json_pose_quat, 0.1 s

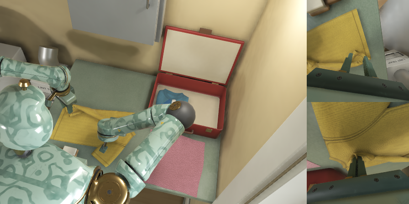R 448 -125 27, 54 6 -84, -12 99 -1, 3. L 457 101 66, -1 0 -100, 47 88 -1, 32. Base. Camera -136 -354 1114, 57 8 -81, 25 -96 8
{"right": {"position": [0.448, -0.125, 0.027], "rotation": [0.283, -0.058, 0.957, 0.013], "gripper": 0.003}, "left": {"position": [0.457, 0.101, 0.066], "rotation": [0.006, -0.240, -0.971, 0.002], "gripper": 0.032}, "base": [0.000, 0.000, 0.000]}

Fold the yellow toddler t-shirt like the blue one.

{"right": {"position": [0.448, -0.126, 0.027], "gripper": 0.002}, "left": {"position": [0.457, 0.097, 0.060], "rotation": [0.006, -0.172, -0.985, 0.003]}}
